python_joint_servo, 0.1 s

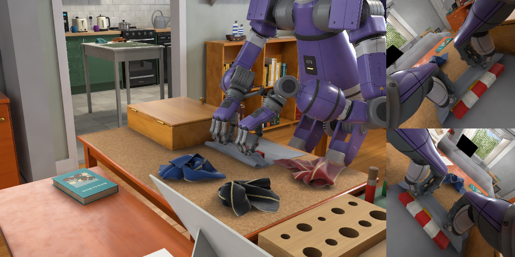R joints 39 25 -50 120 3 -80 41, 409 -25 816, 2 0 -100, 96 28 2, 10, tips 15 36 123, 21 62 125, 4 62 125, -13 61 122. L joints 26 25 -32 124 7 -76 25, 409 87 816, 2 0 -100, -96 28 -2, 10, tips 15 -35 123, 21 -59 125, 4 -62 125, -13 -60 122. Torso joints 454. Base. Camera 1189 924 1239, -54 -79 -30, -83 56 -1
right.servo_j([0.675, 0.429, -0.879, 2.094, 0.059, -1.397, 0.716])
right.gripper.move(0.010)
right.move_thumb(0.015, 0.036, 0.123)
right.move_index(0.021, 0.062, 0.125)
right.move_middle(0.004, 0.062, 0.125)
right.move_ring(-0.013, 0.061, 0.122)
left.servo_j([0.449, 0.434, -0.553, 2.165, 0.128, -1.327, 0.440])
left.gripper.move(0.010)
left.move_thumb(0.015, -0.035, 0.123)
left.move_index(0.021, -0.059, 0.125)
left.move_middle(0.004, -0.062, 0.125)
left.move_ring(-0.013, -0.060, 0.122)
torso.move(0.454)
base.move(0.000, 0.000, 0.000)

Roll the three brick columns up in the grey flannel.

right.servo_j([0.665, 0.434, -0.883, 2.099, 0.054, -1.395, 0.719])
right.gripper.move(0.027)
right.move_thumb(0.015, 0.023, 0.124)
right.move_index(0.021, 0.068, 0.125)
right.move_middle(0.004, 0.067, 0.125)
right.move_ring(-0.013, 0.066, 0.122)
left.servo_j([0.440, 0.438, -0.553, 2.170, 0.125, -1.326, 0.442])
left.gripper.move(0.028)
left.move_thumb(0.015, -0.024, 0.124)
left.move_index(0.021, -0.069, 0.126)
left.move_middle(0.004, -0.066, 0.125)
left.move_ring(-0.013, -0.066, 0.122)
